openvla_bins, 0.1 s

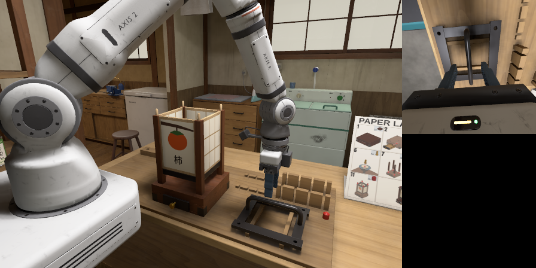R 198 151 686, 2 95 30, 48 -27 83, 50. Base. Camera 482, -2 -95 -30

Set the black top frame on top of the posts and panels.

128 128 128 128 128 128 115 128 128 128
